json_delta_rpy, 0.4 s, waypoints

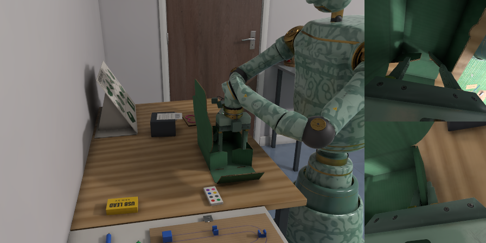R 488 -112 26, 55 -2 -83, -3 -100 0, 11. L 485 96 83, 0 -1 -100, -100 3 -1, 75. Base. Camera 844 1050 595, -17 -91 -38, -98 20 -3

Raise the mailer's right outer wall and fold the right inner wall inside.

{"right": {"position": {"x": 3.4, "y": -1.8, "z": -1.3}, "rotation": {"roll": -0.4, "pitch": -2.4, "yaw": 0.1}, "grip": 0.09}, "left": {"position": {"x": 0.8, "y": 1.7, "z": -11.6}, "rotation": {"roll": 0.4, "pitch": 0.1, "yaw": 0.0}}, "base": {"forward": 0.1, "left": 0.1, "turn_left": 0.0}}
